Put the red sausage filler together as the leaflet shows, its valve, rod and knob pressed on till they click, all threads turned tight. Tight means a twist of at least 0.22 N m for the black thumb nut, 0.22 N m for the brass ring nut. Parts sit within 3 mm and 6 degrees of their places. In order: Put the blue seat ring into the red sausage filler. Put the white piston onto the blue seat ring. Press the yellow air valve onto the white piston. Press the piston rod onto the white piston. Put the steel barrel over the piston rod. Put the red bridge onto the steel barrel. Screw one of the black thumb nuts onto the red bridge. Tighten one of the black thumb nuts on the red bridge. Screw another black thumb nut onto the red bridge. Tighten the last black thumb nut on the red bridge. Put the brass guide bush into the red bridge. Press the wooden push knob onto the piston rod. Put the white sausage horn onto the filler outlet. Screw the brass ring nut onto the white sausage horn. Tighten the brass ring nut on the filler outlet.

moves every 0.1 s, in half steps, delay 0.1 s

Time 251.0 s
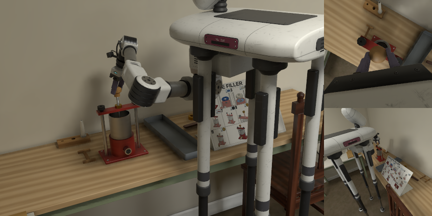C523 R440648659466593516543500590044e478615563

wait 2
R501502501
R501506501
R501510501
R501510501
R500510500
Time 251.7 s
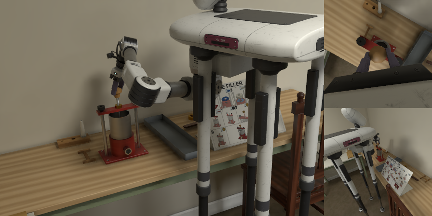C523 R440649659466593516543500590044e477616563

R500512500
R500512500
R500512500
R500512500
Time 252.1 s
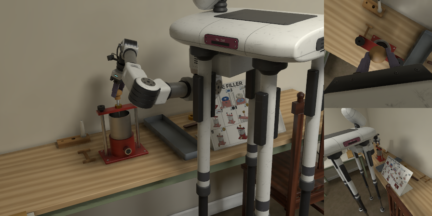C523 R440651659466593516543500590044e477617563

R500512500
R500514500499500499500
R500520500
R500524500
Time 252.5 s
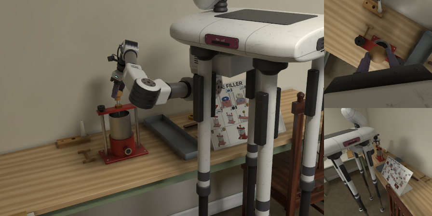C523 R440652659465592516543500590044e477617562

R499500501500500500500
hold
hold
hold
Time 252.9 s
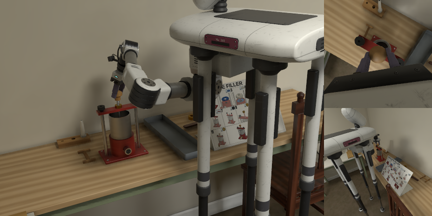C523 R440652659465592516543501590044e477617563

hold
hold
R500500500500500497511
hold
hold
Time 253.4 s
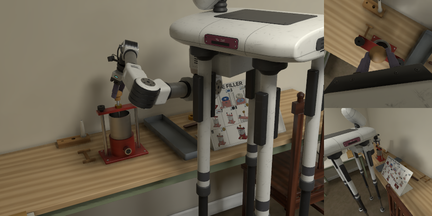C523 R440652659465593516543501590044e477617563

hold
hold
hold
hold
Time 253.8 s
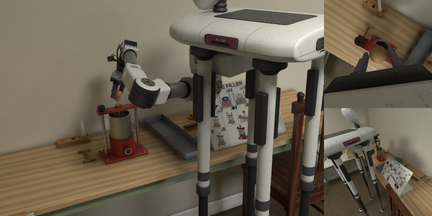C523 R440652659466593516543500590055e477617563

hold
R504490499
R508476497500500503500
R508460497500504503500
R499454501501510501500
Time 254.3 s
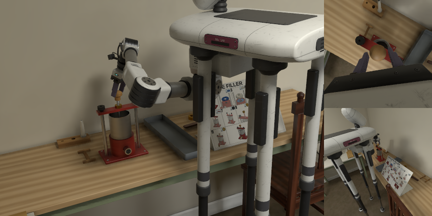C523 R441649658465593516543501590055e478616562

R467470516504528496500
R435496531506544494497
R415534542510556496500
R410562545513560499500
